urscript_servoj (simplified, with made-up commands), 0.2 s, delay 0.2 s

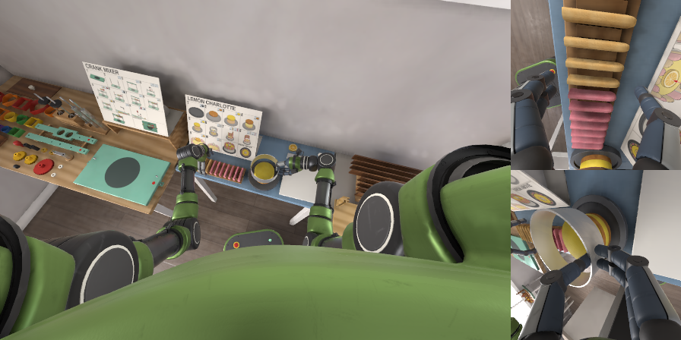R joints 23 -9 100 72 -91 90, 444 -182 126, 20 48 -85, -32 -79 -52, 0, tips 0 -10 145, 12 7 146, -12 8 146. L joints 1 8 80 20 -52 148, 576 197 49, 0 0 -100, 91 -40 0, 116, tips 0 67 145, 12 -66 146, -12 -66 146. Torso joints 770. Base. Camera 94 -9 933, 41 -6 -91, -14 -99 0
right: servoj([0.4008, -0.1584, 1.7373, 1.2486, -1.5858, 1.5730])
right: rq_move(255)
right: set_thumb([0.000, -0.010, 0.145])
right: set_index([0.012, 0.007, 0.146])
right: set_middle([-0.012, 0.008, 0.146])
left: servoj([0.0117, 0.1384, 1.3891, 0.3474, -0.9052, 2.5861])
left: rq_move(21)
left: set_thumb([0.000, 0.067, 0.145])
left: set_index([0.012, -0.066, 0.146])
left: set_middle([-0.012, -0.066, 0.146])
set_torso([0.770])
set_base([0.000, 0.000, 0.0000])

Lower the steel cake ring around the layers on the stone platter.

right: servoj([0.3964, -0.1314, 1.6216, 1.2379, -1.5550, 1.4974])
right: set_thumb([0.000, 0.001, 0.140])
right: set_index([0.012, -0.003, 0.142])
right: set_middle([-0.012, 0.001, 0.144])
left: rq_move(20)
